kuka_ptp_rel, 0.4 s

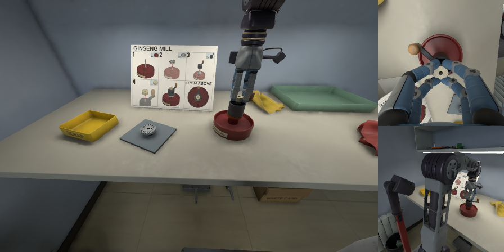R joints -5 2 100 0 78 -163, 749 37 138, -1 0 -100, -98 20 1, 3, tips 20 -8 146, 18 10 146, -18 6 145, -18 -7 146. Torso joints 181. Camera 336 193 317, 80 3 -60, 4 -100 0

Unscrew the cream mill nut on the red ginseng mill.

PTP_REL {A1 0.14, A2 -0.10, A3 0.09, A4 0.20, A5 -0.10, A6 34.29}
GRIP(25.2)
SET_thumb({thumb_x 0.0, thumb_y -9.1, thumb_z 0.1})
SET_index({index_x 0.0, index_y 11.8, index_z 1.8})
SET_middle({middle_x 0.0, middle_y 11.0, middle_z 0.9})
SET_ring({ring_x 0.0, ring_y -12.8, ring_z 1.5})
